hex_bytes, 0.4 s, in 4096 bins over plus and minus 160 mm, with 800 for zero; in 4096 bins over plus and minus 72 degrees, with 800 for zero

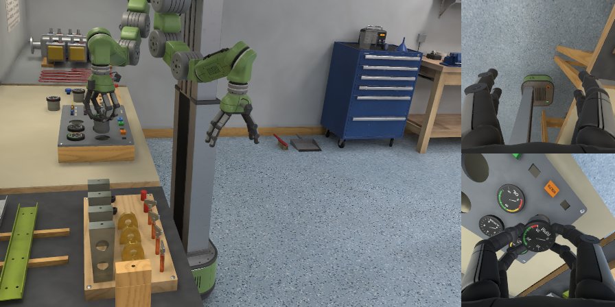R -404 502 1499, 0 100 1, 88 1 -48, 39, tips 20 -27 145, 18 28 146, -18 27 145, -18 -27 146. L 49 479 1311, 0 100 0, -92 0 -40, 126, tips 18 74 147, 18 -74 147, -18 -74 147, -18 74 147. Base. Camera 647, 3 37 93, 100 -9 0

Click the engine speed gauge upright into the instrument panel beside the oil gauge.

7EF85085B800800800CD98008008008008008008008008008008008007FB8007FD800800800000800800800800800800800800800800800800800800800
